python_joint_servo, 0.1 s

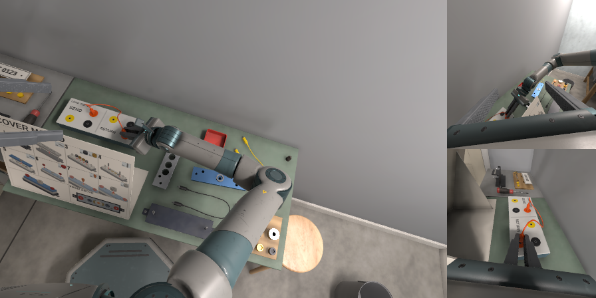R joints 56 44 -84 107 56 -31 7, 612 -57 86, 37 67 -64, 88 -48 0, 12. L joints 47 23 -16 142 -105 90 22, 480 22 451, 33 -85 -42, -90 -41 13, 128. Torso joints 793. Base. Camera 183 -261 983, 38 -17 -91, -2 -98 18
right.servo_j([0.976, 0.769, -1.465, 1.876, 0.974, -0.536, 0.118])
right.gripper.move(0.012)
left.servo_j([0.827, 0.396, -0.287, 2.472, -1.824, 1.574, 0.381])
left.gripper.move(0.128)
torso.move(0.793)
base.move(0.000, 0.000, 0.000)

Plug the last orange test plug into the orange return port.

right.servo_j([0.965, 0.764, -1.466, 1.864, 0.966, -0.527, 0.115])
right.gripper.move(0.000)
